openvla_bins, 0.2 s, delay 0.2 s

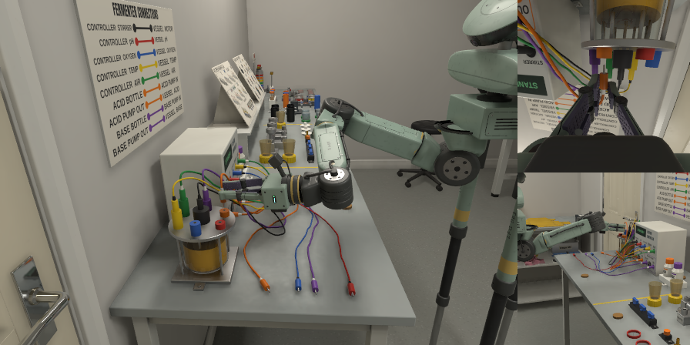R -71 47 805, -95 6 30, -26 39 -88, 13. Base. Camera 528, -4 -93 -37

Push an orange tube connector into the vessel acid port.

128 131 129 128 128 128 0 128 128 128
